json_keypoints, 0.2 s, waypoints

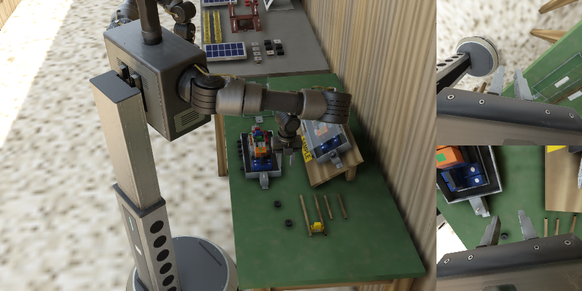R 383 -294 109, 1 0 -100, 82 -58 0, 36. L 395 349 229, 0 0 -100, 99 -13 0, 20. Base. Camera -591 -1209 1329, 45 62 -65, 78 -62 -5
{"right": {"points": [382.4, -294.3, 228.8, 360.3, -277.9, 108.7, 405.8, -310.2, 108.9]}, "left": {"points": [395.0, 348.8, 348.9, 414.7, 346.1, 228.9, 375.3, 351.1, 228.9]}, "base": [0.0, 0.0, 0.000]}

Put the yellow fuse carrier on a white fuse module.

{"right": {"points": [346.2, -405.5, 223.0, 324.4, -389.4, 102.8, 369.7, -421.8, 103.1]}, "left": {"points": [396.1, 349.3, 348.5, 415.7, 346.6, 228.5, 376.2, 351.2, 228.5]}, "base": [-0.4, 0.0, -0.001]}
